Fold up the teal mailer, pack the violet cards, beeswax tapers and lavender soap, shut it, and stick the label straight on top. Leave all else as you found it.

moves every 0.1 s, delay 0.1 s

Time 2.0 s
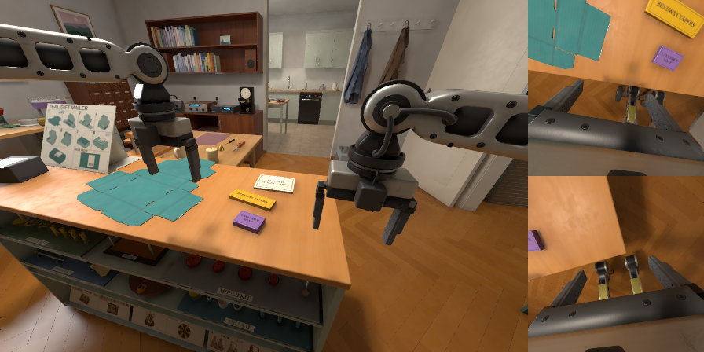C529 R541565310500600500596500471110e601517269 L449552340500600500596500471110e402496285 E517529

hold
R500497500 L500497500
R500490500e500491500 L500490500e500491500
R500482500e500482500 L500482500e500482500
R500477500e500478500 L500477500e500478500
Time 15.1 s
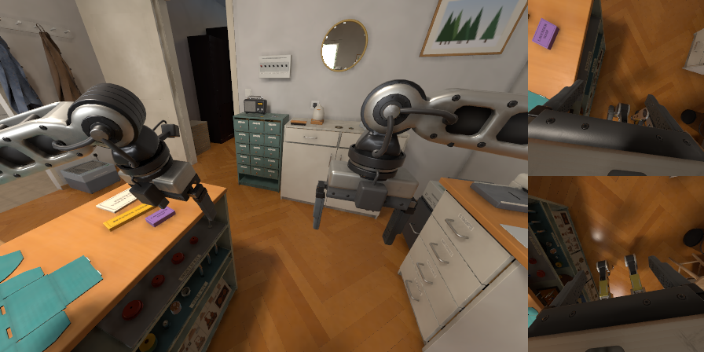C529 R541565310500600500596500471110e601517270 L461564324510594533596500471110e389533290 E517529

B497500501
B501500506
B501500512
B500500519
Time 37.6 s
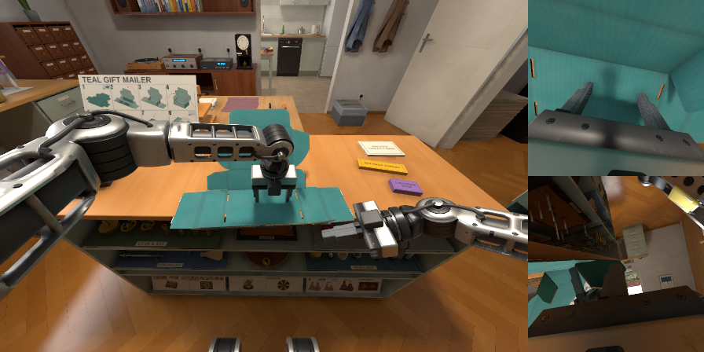C542 R537599305410544505494500400000e628545252 L507605338500599515600500502079e440538306 E500542

R508496529
R498491530
R486491528e491501523
R477493524
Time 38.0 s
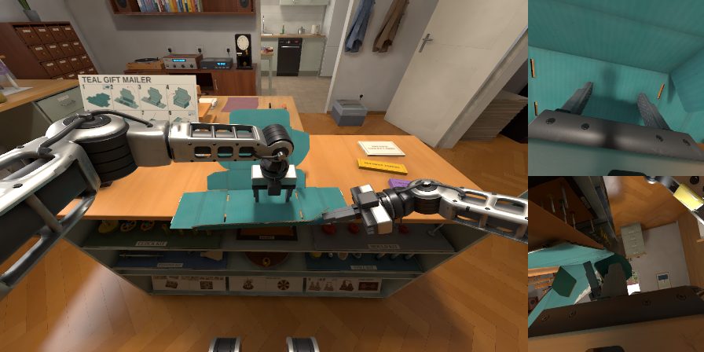C542 R538597317409542502497500400000e626547259 L507605338500599515600500502079e440538306 E500542

R471498515
R468504507
R469508495
R476509489
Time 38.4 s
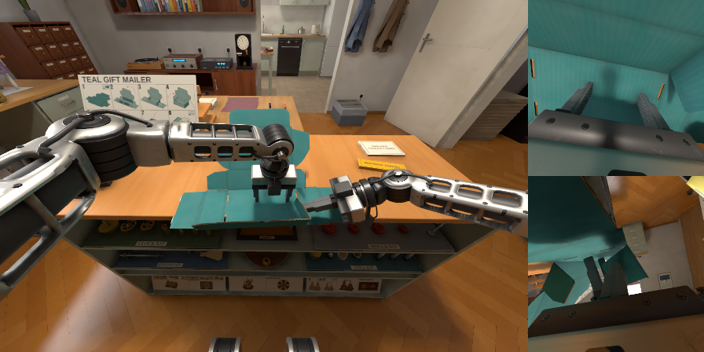C542 R526597322409542503497500400000e620549269 L507605338500599515600500502079e440538306 E500542

R501498498
R527485509
R543484505
R545490494500502501500
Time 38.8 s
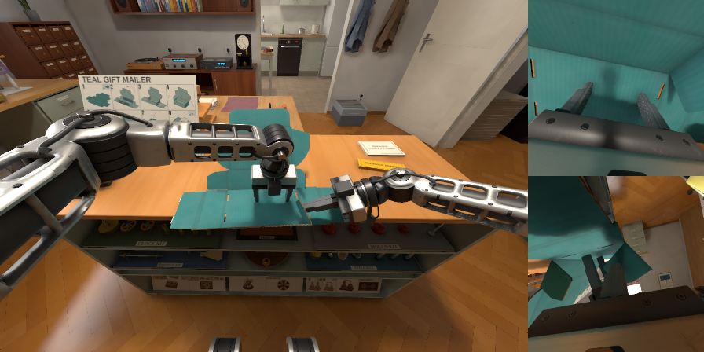C542 R530594322409542503497500400000e621549268 L507605338500599515600500502079e440538306 E500542

R535501486501515505500
R523509482503529509500
R516514483503529508500
R511516488501521505500
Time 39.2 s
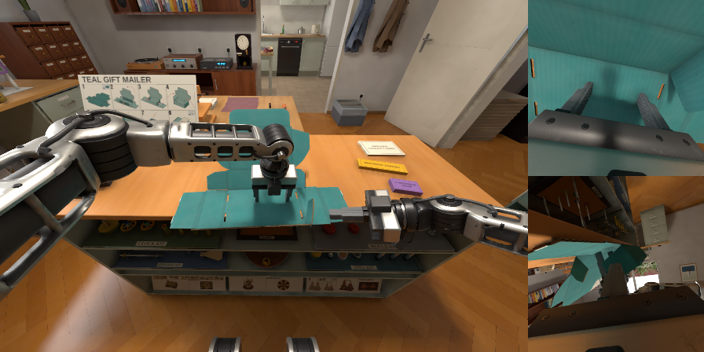C542 R544595315411534530469501405000e629544249 L507605338500599515600500502079e440538306 E500542

R507515491501516504500
R507515491501514504500
R505519493501512503500
R497530497501507501500
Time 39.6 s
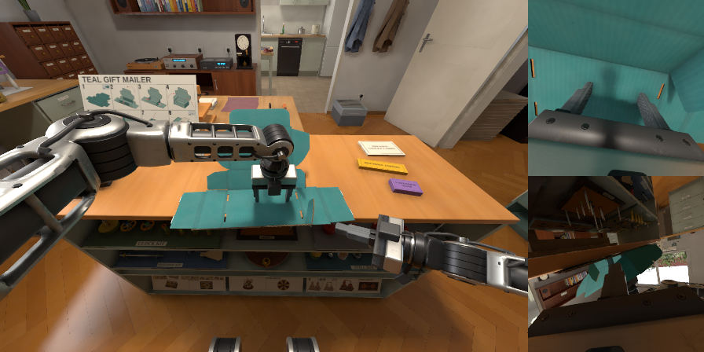C542 R547602311419528551446500416000e631543240 L507605338500599515600500502079e440538306 E500542

R488533503e492534506
R479519512e491534507
R479503517e492524508
R491489515e497506505
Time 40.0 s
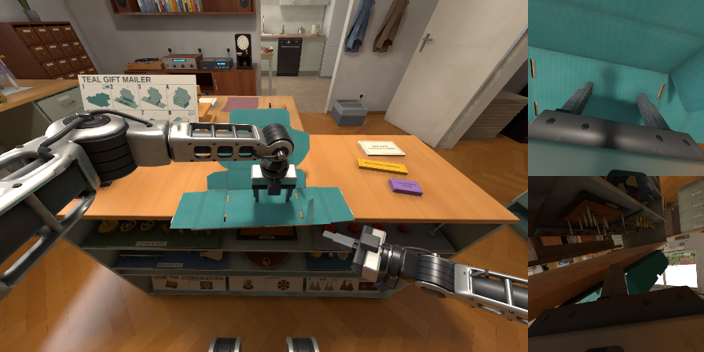C542 R540611313421527555443500418000e628555242 L507604338500599515600500502079e440538306 E500542

R503481511e503491500
R508475510e505482501
R505472514
R497474520
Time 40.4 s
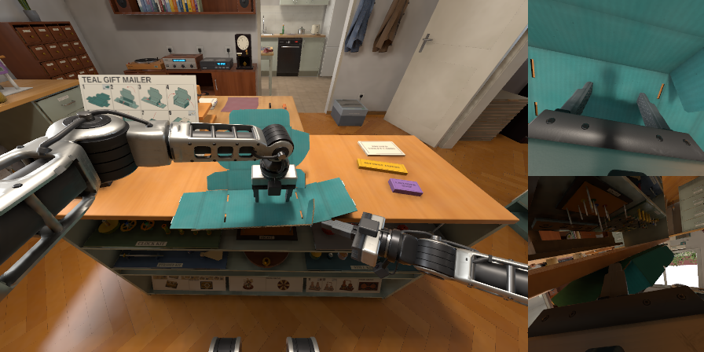C542 R541603318421528555443500418000e628554243 L507605338500599515600500502079e440538306 E500542

R486478522
R476481517
R479487508500499501500
R501501500500494501500
